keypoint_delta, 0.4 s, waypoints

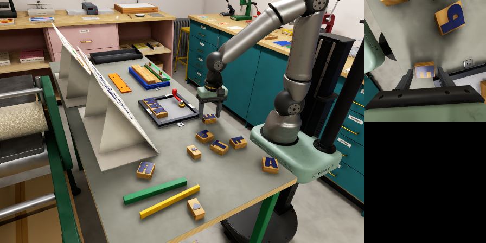R 136 526 875, 0 100 0, -96 0 -28, 64. Base. Camera 556, 3 54 84, 100 -5 0

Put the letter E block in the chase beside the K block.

R500494500479500494521500506 B500500500
